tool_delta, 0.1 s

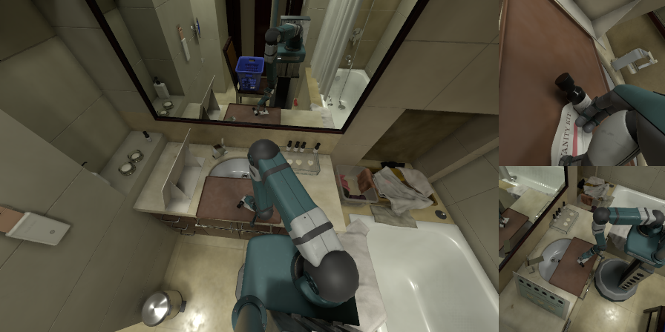R 16 955 385, 14 97 18, -65 -5 76, 44, tips 15 19 124, 21 77 125, 4 79 125. Base. Head 8 55. Camera 1755, 0 82 58, 100 0 0

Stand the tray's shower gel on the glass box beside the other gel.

R504503513499501500525t501482500i500511500m500510500 B500500500 E500500
